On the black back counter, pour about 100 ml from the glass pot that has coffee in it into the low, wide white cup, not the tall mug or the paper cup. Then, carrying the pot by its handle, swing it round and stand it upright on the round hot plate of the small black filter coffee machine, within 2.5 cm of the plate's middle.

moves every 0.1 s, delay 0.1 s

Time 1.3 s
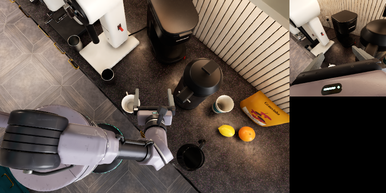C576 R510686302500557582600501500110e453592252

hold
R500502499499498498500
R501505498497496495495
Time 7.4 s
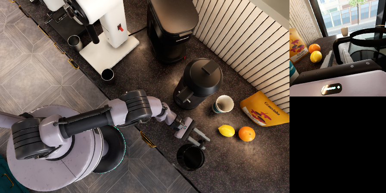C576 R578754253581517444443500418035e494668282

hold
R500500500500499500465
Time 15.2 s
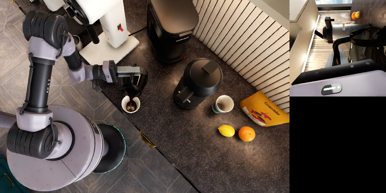C576 R496710332600497501504598480016e429633334

R499497495503500499500
R499496495503501499500
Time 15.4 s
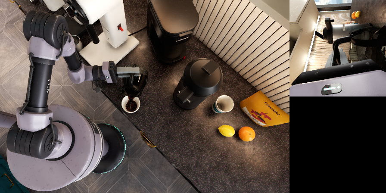C576 R496710331600496501504598482016e429633334

R499497495503501499500
R499497496503500500500
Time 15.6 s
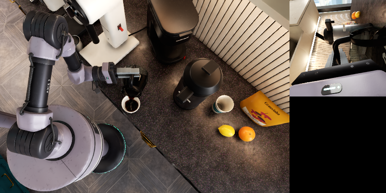C576 R496709330600495501505599485016e429633334

R500497496503500500500
R500497495503500499500
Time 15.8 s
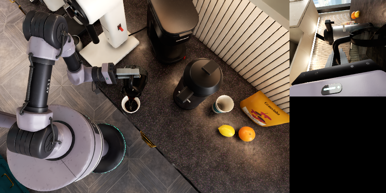C576 R496709329600496501504599487016e429632334

R499498497
hold
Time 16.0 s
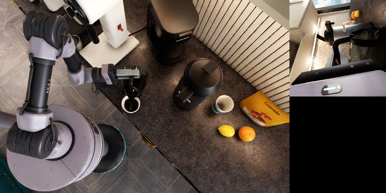C576 R496708328600495501505599488016e429632334

hold
hold
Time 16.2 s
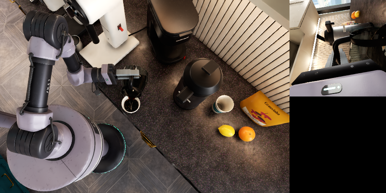C576 R496708328600495501505599488016e429632334

hold
hold
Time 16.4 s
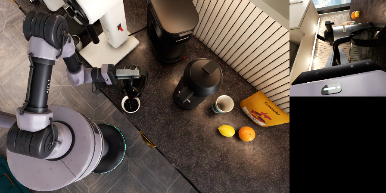C576 R496708328600495501505599488016e429632334

R500499500501500500500
R500499500500500500500
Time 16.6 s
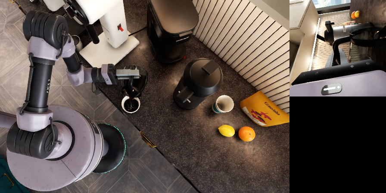C576 R496708328600495501505599489016e429632334

R501501504496500501500
R502504509493500501500
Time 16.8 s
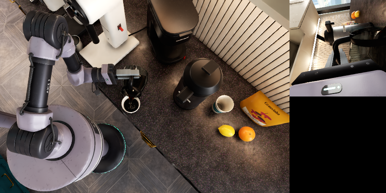C576 R496709329600496501504599486016e429632334

R502506516489499502500
R503509520485499503500
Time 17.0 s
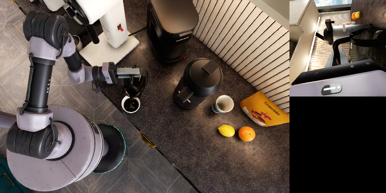C576 R497710332600497501503597477016e429633334

R503509520484499503500
R503508520484499503500
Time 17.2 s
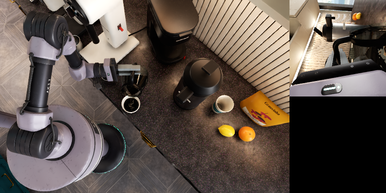C576 R497713337600499501501594465016e429634335

R503507520484499504500
R502505518485499503500
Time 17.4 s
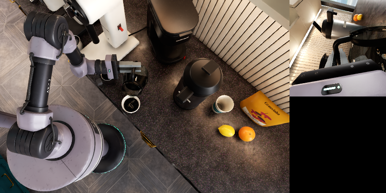C576 R498715341600502500498588453016e429634335

R501502511491498502500
R500500504
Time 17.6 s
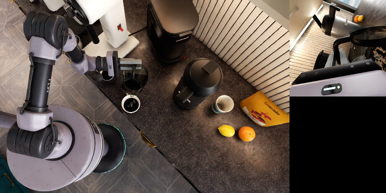C576 R499716344600504501498584446016e429634335

R500499500
R500499500499500500500
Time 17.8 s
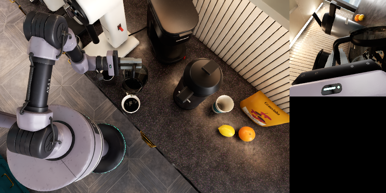C576 R499716344600504502498584446016e429633335

R500499500
hold
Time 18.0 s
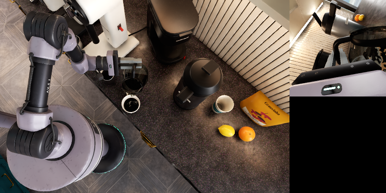C576 R499716344600504502498584446016e429634335

R500499499499500500500
hold
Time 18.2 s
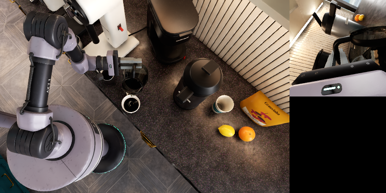C576 R499716344600504502498584446016e429634335

R500499501498500500500
R501499504496499500500
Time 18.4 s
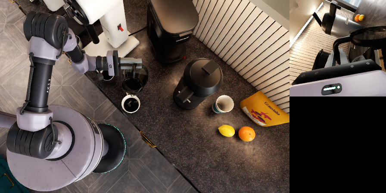C576 R499716344600504502498584445016e429634335

R502499507493496501500
R503499510490494502500
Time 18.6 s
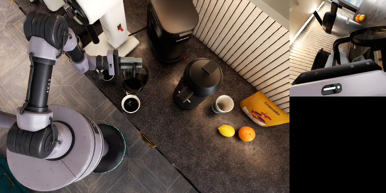C576 R499716346600504504499581441016e429633334

R504499512487493501500
R505500514485491501500
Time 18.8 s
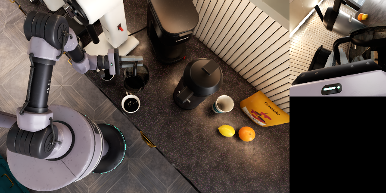C576 R500716348599506508501575434016e430632334

R505502515484490501500
R504503513483490501500
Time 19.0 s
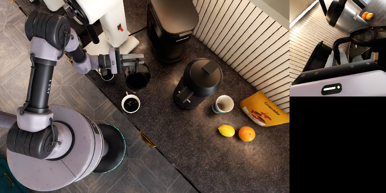C576 R502716352599508515506567426016e432632333

R503504511483490500500
R503506509483491499500
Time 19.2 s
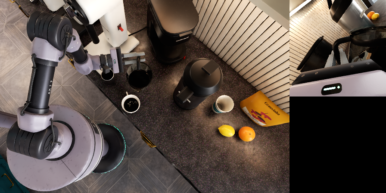C576 R502717354597510521512557419016e434631332

R503507508482491499500
R503508507482491498500
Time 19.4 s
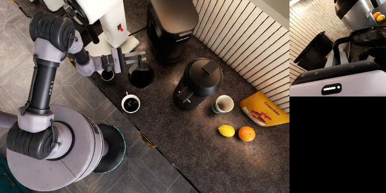C576 R503719356596512526518546413016e436631332

R502510506483491498500
R502511505483491497500
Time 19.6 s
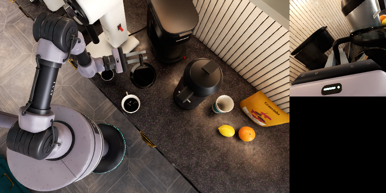C576 R504721358594513531525534409016e438632331

R502513505483491496500
R503515505483490496500
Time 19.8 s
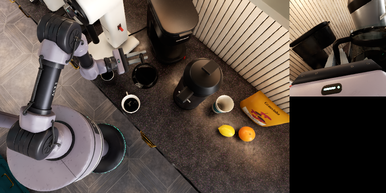C576 R505724359592515536532522408016e440635331

R503518507485489496500
R503521508487487496500
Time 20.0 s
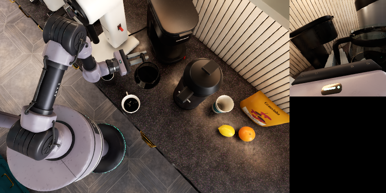C576 R505728361589516542541511409016e444638331

R504523511490485496500
R506523514494482498500
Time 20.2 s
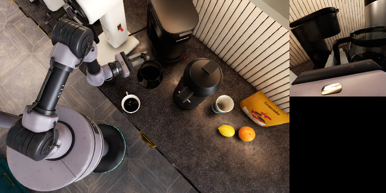C576 R506734363584516551551503414016e450643330

R506521516497481499500
R506516517498481500500
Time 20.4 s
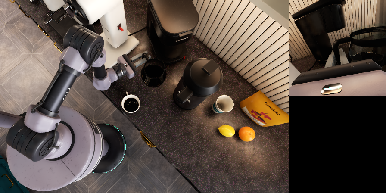C576 R508739367576517563563502422016e457648327

R505509519498481500500
R505504520498481499500
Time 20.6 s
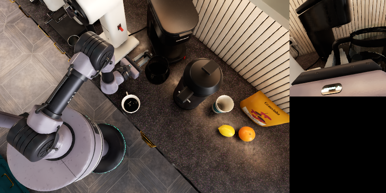C576 R509741372566517573574503432016e464650323

R506500519498482499500
R506499517498483499500
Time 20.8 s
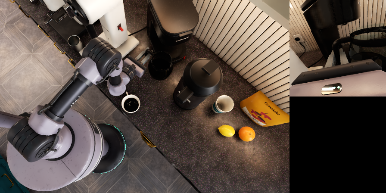C576 R510742377556517581582503443016e470650318

R505498516498484498500
R504498514498486498500
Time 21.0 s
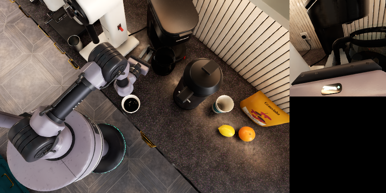C576 R511742380545517588589503454016e474651314

R504498512498488498500
R505498512499489498500
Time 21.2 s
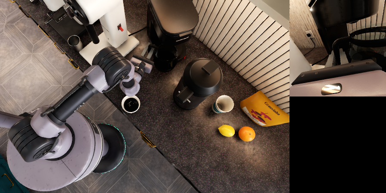C576 R512742383536517592593503463016e476651312

R505497512499489498500
R505497512499489498500
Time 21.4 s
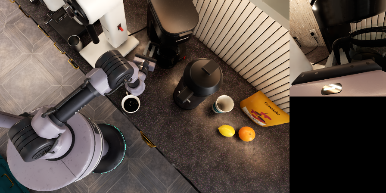C576 R513742386528517595596503471016e478653309

R504498513499488499500
R504498512499488498500
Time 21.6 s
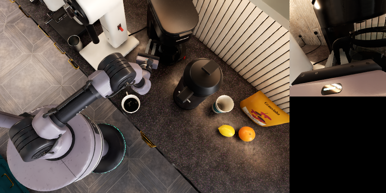C576 R514742389518517597598503481016e480655308

R505497512499489498500
R505498511500490498500
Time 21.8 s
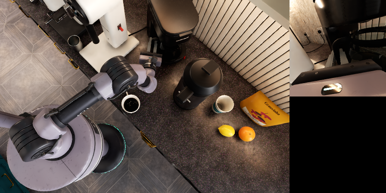C576 R515742392509518598599503490016e482657306

R504498510500492498500
R503499507499495498500
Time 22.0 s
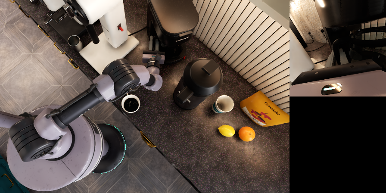C576 R515742394502517598600503498016e482660306

R502501504500497498500
R501504502500498498500
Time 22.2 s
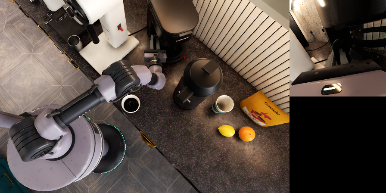C576 R515742396499518598600503501016e483662305

R501505501
hold
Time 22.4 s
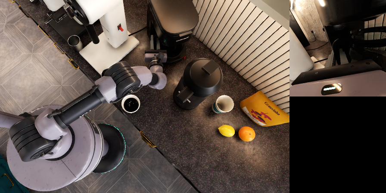C576 R516744396498518598600502501016e483663305

hold
R500499500499500500500
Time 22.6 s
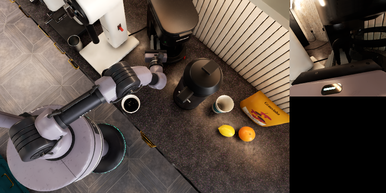C576 R516744396499518598600502501016e483663306

hold
hold
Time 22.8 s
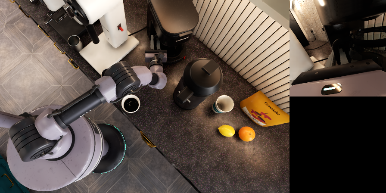C576 R516744396498518598600502501016e483663306

hold
R500500500501500499520
